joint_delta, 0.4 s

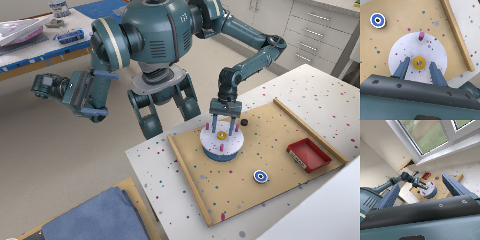R joints -9 22 66 139 -62 90 -4, 277 -305 352, 66 75 -7, 67 -62 -41, 110. L joints 68 32 -82 114 -120 75 33, 428 25 112, 25 -28 -93, -75 -66 0, 52. Torso joints 395. Base. Camera 809 -357 722, -62 33 -72, 52 85 -6

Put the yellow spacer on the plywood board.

L486500491492483487497500 B500500500
